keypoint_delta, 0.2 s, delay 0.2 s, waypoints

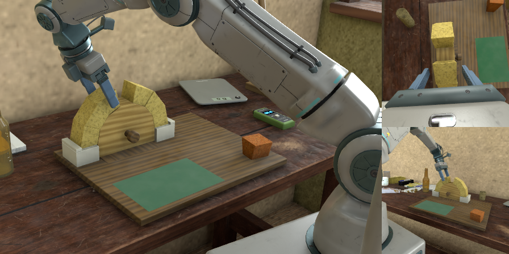R -184 409 1084, 33 90 29, 66 0 -75, 81. Camera 569, 2 40 91, 100 -5 0

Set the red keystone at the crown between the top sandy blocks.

R524456491481506490499500508
